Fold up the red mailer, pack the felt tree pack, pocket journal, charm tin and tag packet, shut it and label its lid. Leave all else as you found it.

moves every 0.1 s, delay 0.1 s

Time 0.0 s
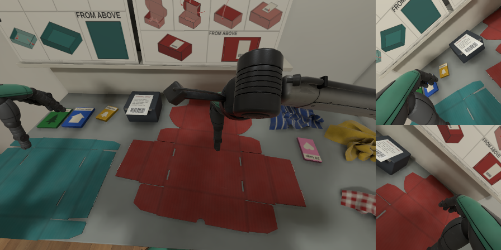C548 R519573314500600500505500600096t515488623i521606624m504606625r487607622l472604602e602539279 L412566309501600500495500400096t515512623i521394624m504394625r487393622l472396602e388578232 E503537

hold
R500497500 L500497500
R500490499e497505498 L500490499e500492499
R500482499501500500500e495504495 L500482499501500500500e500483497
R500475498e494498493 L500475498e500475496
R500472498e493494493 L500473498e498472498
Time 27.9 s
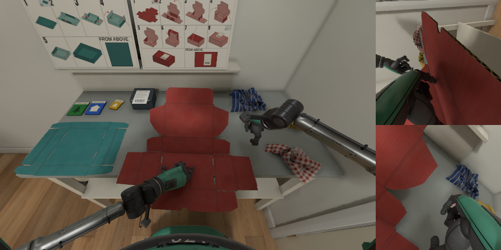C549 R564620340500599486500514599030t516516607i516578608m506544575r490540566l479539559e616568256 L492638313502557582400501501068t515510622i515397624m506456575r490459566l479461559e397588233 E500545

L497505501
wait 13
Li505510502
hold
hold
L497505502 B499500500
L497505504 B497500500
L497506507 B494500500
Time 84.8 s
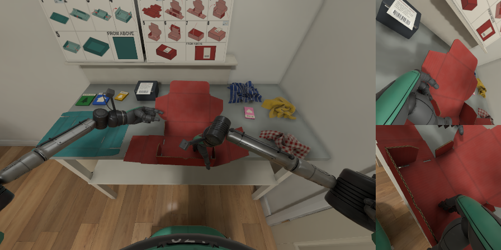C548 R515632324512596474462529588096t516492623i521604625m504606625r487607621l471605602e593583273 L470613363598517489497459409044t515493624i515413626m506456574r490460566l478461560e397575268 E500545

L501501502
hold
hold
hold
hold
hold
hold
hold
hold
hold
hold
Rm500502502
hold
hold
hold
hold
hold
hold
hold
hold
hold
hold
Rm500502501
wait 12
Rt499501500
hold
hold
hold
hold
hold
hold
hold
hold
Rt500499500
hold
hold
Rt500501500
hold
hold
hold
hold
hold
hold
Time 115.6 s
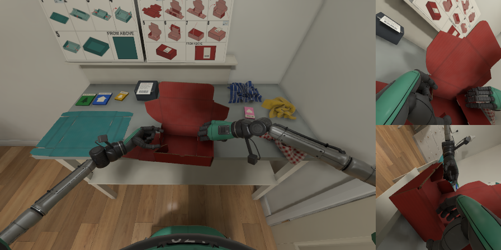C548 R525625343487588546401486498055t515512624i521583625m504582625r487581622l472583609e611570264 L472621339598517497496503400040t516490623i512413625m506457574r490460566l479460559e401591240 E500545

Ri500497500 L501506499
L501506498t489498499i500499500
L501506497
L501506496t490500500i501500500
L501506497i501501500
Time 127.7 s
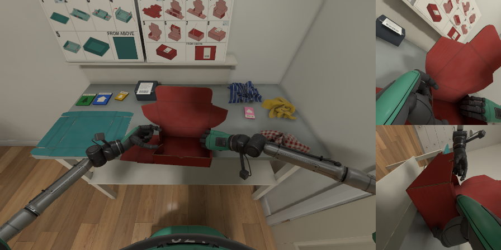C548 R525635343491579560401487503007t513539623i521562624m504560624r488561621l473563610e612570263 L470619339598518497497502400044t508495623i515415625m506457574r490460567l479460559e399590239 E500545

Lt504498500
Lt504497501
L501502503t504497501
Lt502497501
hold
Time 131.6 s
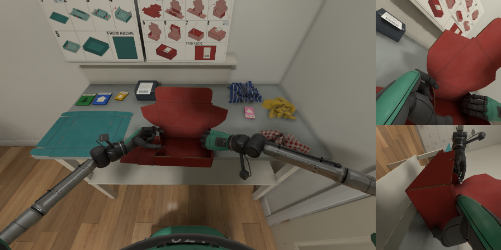C548 R525634343493579561401489503008t514538623i521563624m504560625r488561622l473562610e612571262 L473622339598517496496499400041t517492625i516414625m506457574r490460567l479460559e401591240 E500545

Lt491498499
Rt500507498r500499500
Rt499507498 Li498502500
Lt492498499
L500500501500500500500t492499499
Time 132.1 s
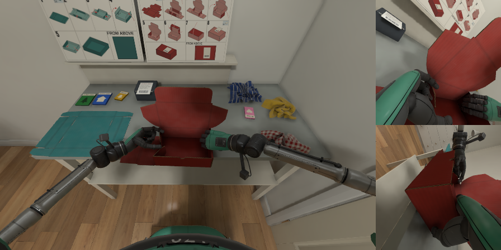C548 R525634343493578562401489502009t515538624i521563624m504560625r488561622l473562610e612571262 L473622339598518496496499400041t517491624i516414625m506457574r490460567l479460559e400590240 E500545

hold
Li498502500
Lt495499499
Rt498507497
L500500500t496499500i500501500
Lt497499500
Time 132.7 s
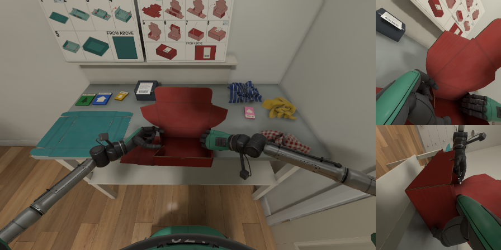C549 R525634343493578562401489502008t514538623i521563624m504560625r488561622l473562610e612571262 L473621339598517496496499400041t514492624i514415625m506457574r490460567l479460559e400590240 E500545

hold
Rt499507498 Lt499499500
L500500500
Lt500499500
Lt500499501
Lt501500501i501500500
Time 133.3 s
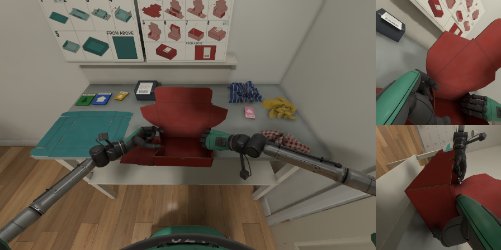C549 R525634343493578562401489502008t513538623i521563624m504560625r488561622l473562610e612571262 L472621339598518496496499400040t514491624i514416625m506457574r490460566l479460559e400590239 E500545

hold
Lt501505500i501496500
Li500495500
Li500495500
Li500498500
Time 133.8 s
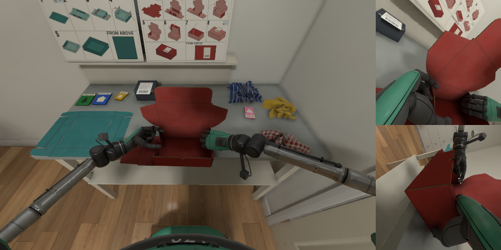C549 R525634343493578562401489502008t513538623i521563624m504560625r488561622l473562610e612571262 L472621338598518496496499400045t515494625i515412626m506457574r490460567l479460559e400590239 E500545

hold
hold
hold
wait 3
L500499498
L500498498
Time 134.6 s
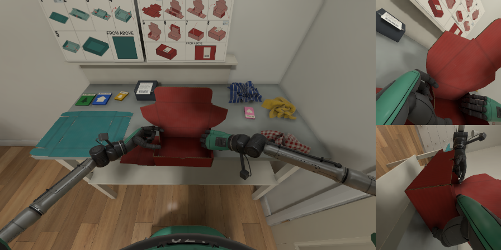C549 R525634343493578562401489502008t513538623i521563624m504560625r488561622l473562610e612571262 L472621339598518496496499400047t515495625i515411626m506457574r490460567l479460559e400590239 E500545

hold
hold
hold
L500502499499500501500
L499505498
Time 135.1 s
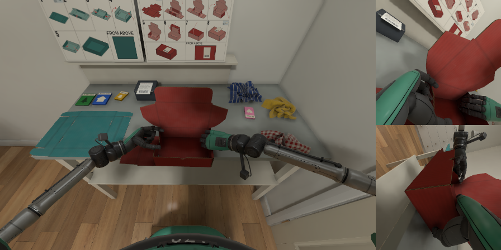C549 R525634343492578562401489502008t513538623i521563624m504560625r488561622l473562610e612570262 L472621338598518496496499400047t515495625i515411626m506457574r490460567l479460559e400590239 E500545

L499508498
L500509498i499501500
L501509497499500500500t499499500i498502500
L500506498t498492500i498508500m500500499r500499498l500500499
Lt498487500i498514500m500500497r500500497l500500497
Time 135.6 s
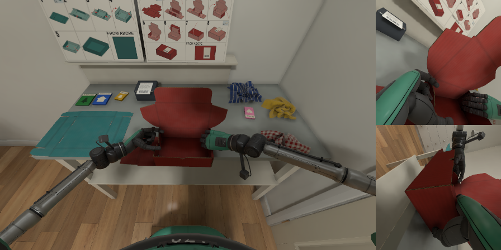C548 R525634343493578562401489502008t513538623i521563624m504560625r488561622l473563610e612571262 L472623338598518496496499400046t518494625i518410626m506457574r490460566l479460559e400591239 E500545

R500500500 L500505499t498486499i498516499
Lt497493500i498508500m500500497r500500497
Lt497501500i498499500m500500497r500500497l501500498
Lt496506500i498494500m500500497l500500498
Lt499504500i500497500m500500497r500500497l500500498
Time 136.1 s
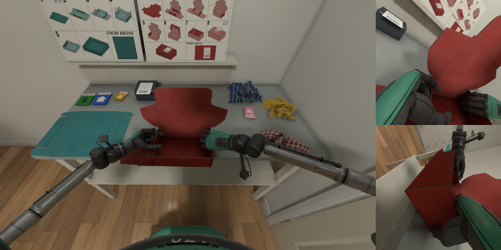C549 R525634343493578562401489502008t513538623i521563624m504560625r488561622l473563610e612571262 L472623337598518496496498400032t519486625i517421626m506457569r491460561l479460555e400590239 E500545

Lt499505500i500497500
Lt499506500i499497500
Lt499507500i498497500
Lt499507500i496497500
Lt500505500i495497499
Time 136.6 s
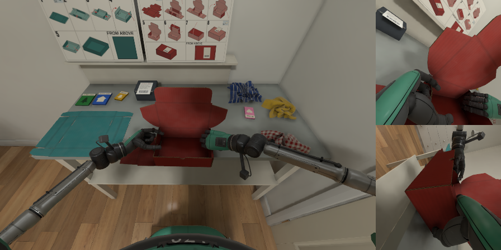C549 R525634343493578562401489502008t513538623i521563624m504560625r488561622l473563610e612571262 L472623337598518496496498400038t520491625i518419626m506457567r491460560l479460554e400590239 E500545

Lt501501500i495498499
hold
Lt502491500i501501500
Lt502494500i502502500
Lt501497500
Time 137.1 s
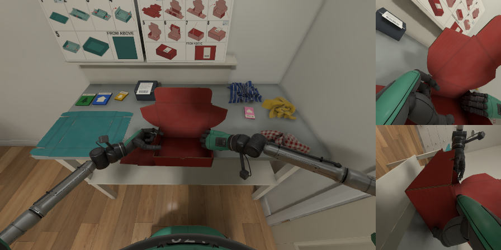C549 R525634343493578562401489502008t513538623i521563624m504560625r488561622l473563610e612571262 L472623337598518496496499400034t522487625i519420626m506457567r491460560l479460554e400591238 E500545

hold
Lt498502500i497499501
Rt499506498 Lt498502500i495498501
Rt500503499m500499500l500499500 L500502500500500500500t498502500i493497500
Rt500499500m500501500r500501500l500501500 L500501500
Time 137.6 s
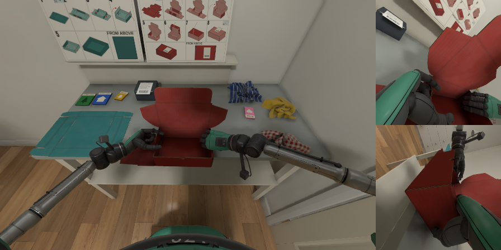C549 R525634343493578562401489502008t513538623i521563624m504560625r488561622l473563610e612571262 L472623337598518496496498400036t521489625i518419627m506457567r491460560l479460554e400591238 E500545

R500499501i500501500 L500500499501500500500t500500499i496498498
Rt500498500i500502500m500502500r500502500l500502500 L500500500501500500500t501499500i498498498
Rt500498500i500503500m500502500r500502500l500503500 L500500500i499497498
R501499501t500497500i500504500m500503499r500503500l500504500 Li502499498
Ri500501500r500503500 Li504501500
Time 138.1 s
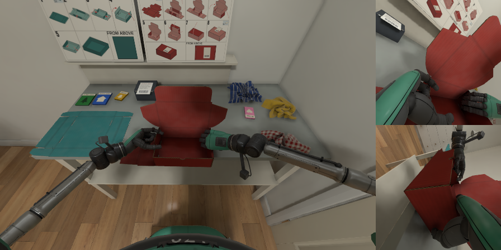C549 R525634343492578562401489502016t513535624i521566624m504565626r488565622l473566610e612570262 L472622337598518496496501400037t522489625i515417624m506457567r491460560l479460554e401591238 E500545

R500500501i500499500 Li505504502
Li505508503
Ri500498500 Li503509502
Ri500498500m500499500r500499500 Lt500499500i499504501
Ri500498500 Li497497500
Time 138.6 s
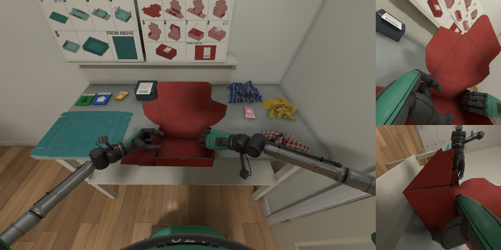C549 R525634343492578562401488502018t513533624i521566624m504566625r488567622l473568610e612570262 L472623337598518496496500400032t522489625i521426627m506457567r491460560l479460554e401591238 E500545

Ri500498500 Li496494499
R501500500500499501500i500498500 L500500500501500499500i496492498
R500499500499500499500i500498499 Li495492497
R498498500498502493500i500498499 Lt499500500i495491497
R495497499497504489500i500498499 Lt499501500i496492498
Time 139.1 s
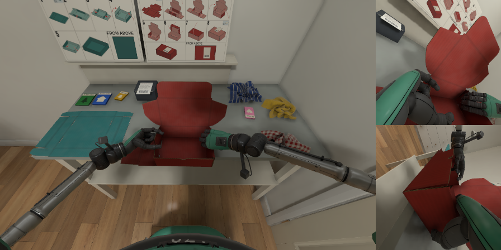C549 R525634343495579561400492502017t513533624i521565624m504565625r488566622l473568610e611571262 L472622337598518496496502400036t522488625i516418624m506457567r491460560l479460554e401591238 E500545

R495496500497506487500 Li498494500
R495496501497506487500 Lt500502500i501500502
R495497501497506487500 Li503508503
R496497500498504489500t500502499 Lt500501499i504508502
R498497500499502494500t500503499
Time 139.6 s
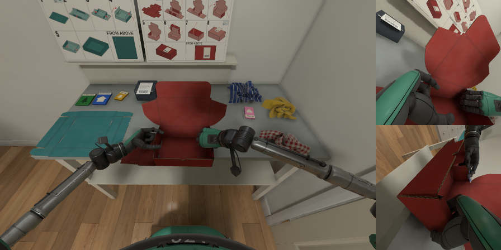C549 R524632343518580556402514512019t513531624i521564624m504565625r488566622l473568610e605576265 L472622337598518496496502400036t523490625i518420627m506457567r491460560l479460554e401591238 E500545

Lt499498500i499499499
Rt499504499i500499500 Lt497497501i497497498
hold
Lt496497502i497497499
R499500500t500504499 Lt498499501i498497500
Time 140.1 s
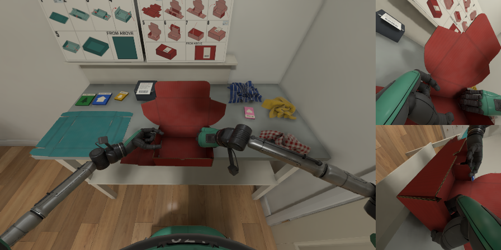C549 R524632343520580556402516512018t513532624i521565624m504565625r488566622l473568610e605576266 L472622337598518496496501400034t522487626i517420625m506457567r491460560l479460554e401591238 E500545

R499499499 Li498496501
R499499498 Lt499502499i499497501
Rt500505499i500499500 Lt500504498i501499501
hold
hold
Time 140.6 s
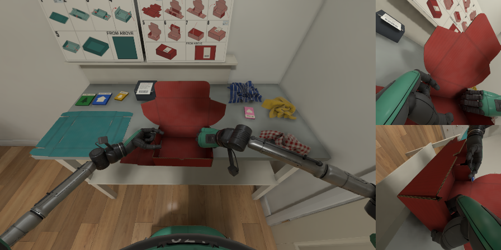C549 R524632342520580556402516512017t513532624i521565624m504565625r488566622l473568610e605576266 L472622337598518496496501400037t522489625i517418626m506457567r491460560l479460554e401591238 E500545

Lt499499501i500503499
Lt499498501
Rt500505499 Lt499497501i499503498
L499502500t499497501
L499503499499500500500
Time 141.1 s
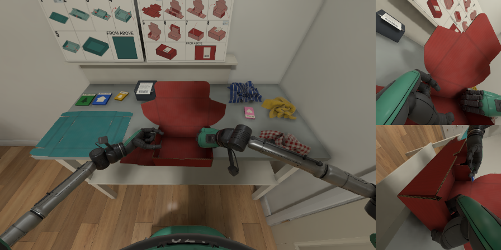C549 R524632342520580556402516512017t513533624i521565624m504565625r488566622l473568610e605576266 L472622337598518496496501400033t523487626i517422625m506457567r491460560l479460554e401591238 E500545

L500505499t499499500i499498501
L500506499498500500500
Rt500504498 L500506499
L499506499498500500500t499504499i499498501
L499506499t498507498i498496500
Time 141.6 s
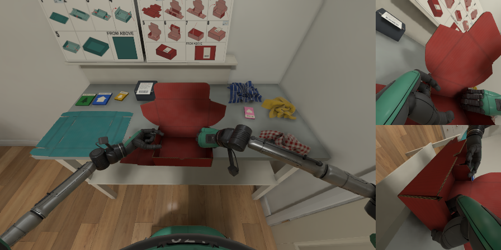C548 R524632342520580556402516512017t513533623i521565624m504565625r488566622l473568610e605576266 L472623337598518496496500400032t524486625i518421626m506457567r491460560l479460554e401591238 E500545

Lt497509497i496495500
Lt496509498i495495499
Lt494510499i494495499
Lt491506501i495496498
hold
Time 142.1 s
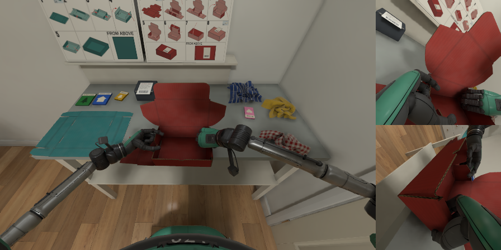C548 R524632342520580556402516512017t513533623i521565624m504565625r488566622l473568610e605576266 L472623337598518496496500400042t525494623i517419626m506457567r491460560l479460554e401591238 E500545

hold
Rt501504499i500498499
hold
L499508500500500499500
Rt501504500 L499509501502500499500
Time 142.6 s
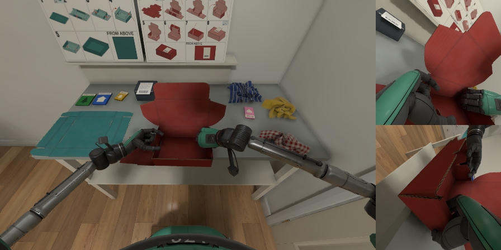C548 R524632342520580556402516512016t513533623i521564624m504565625r488566622l473568610e605576266 L472623337598517496495501400042t524494624i517419625m506457567r491460560l479460554e401591238 E500545

L499509501502499500500
Ri500499500 L500509500502499500500t493490501i501501501
L500509500t492485501i502501502
Lt491484501i503503502
Lt489490500i500501501
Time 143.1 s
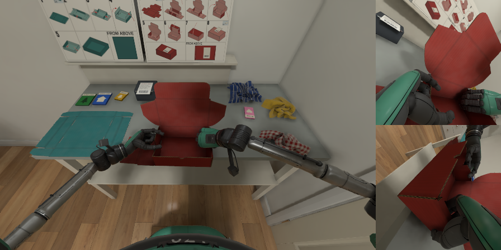C548 R524632342520580556402516512017t513533624i521565624m504565625r488566622l473568610e605576266 L472624337598517497496505400029t525483625i520420627m506457567r491460560l479460554e403593238 E500545

L499506500499500500500t487497500i498501500
Lt485506499i495499498
Rt500504498
hold
Rt500504498 Lt489510499i499496500
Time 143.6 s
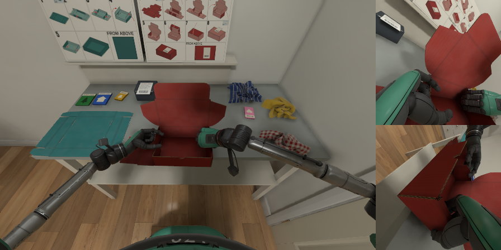C548 R524632342520580556402516512017t513533623i521565624m504565625r488566622l473568610e605576266 L472623338598517497496504400028t522483625i517422626m506457567r491460560l479460554e403593238 E500545

Lt488515498i499494500
L500508499499500500500t487518497i499492500
L500508497498500500500t487519498i498492500
L499508496497500500500t486517498
L499508496497500500500i497498500
